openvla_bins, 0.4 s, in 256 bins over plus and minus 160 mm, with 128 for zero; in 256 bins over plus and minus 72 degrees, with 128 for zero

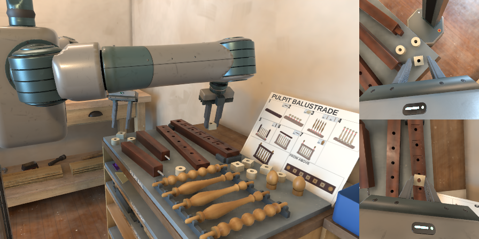R 133 19 1167, -8 80 59, 95 -12 28, 35. L -274 30 1283, -8 99 -7, -99 -7 14, 54. Base. Camera 497, 3 -95 -30

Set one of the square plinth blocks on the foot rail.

95 110 193 127 116 123 44 128 128 128 128 128 128 107 128 128 128
